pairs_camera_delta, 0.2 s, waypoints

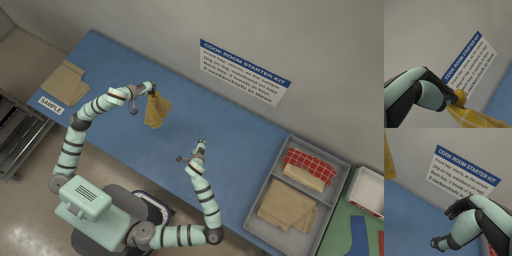R 22 97 1356, -19 4 98, 55 -82 15, 48, tips 13 9 105, 18 70 105, 3 70 105. L -174 -164 1253, 28 11 95, -70 70 13, 0, tips 11 -37 103, 17 -34 102, 3 -41 106. Base. Camera 1707, -2 -34 -94

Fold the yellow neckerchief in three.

R: position x=-1 y=+0 z=-2 thumb thumb_x=+0 thumb_y=+0 thumb_z=+0 index index_x=+0 index_y=+0 index_z=+0 middle middle_x=+0 middle_y=+0 middle_z=+0 | L: position x=-1 y=+1 z=-2 rotation rx=+0.1 ry=+0.0 rz=+0.0 thumb thumb_x=+7 thumb_y=-28 thumb_z=-17 index index_x=-3 index_y=+18 index_z=-12 middle middle_x=+2 middle_y=+14 middle_z=-9 | base forward=+0 left=+0 turn_left=+0.0
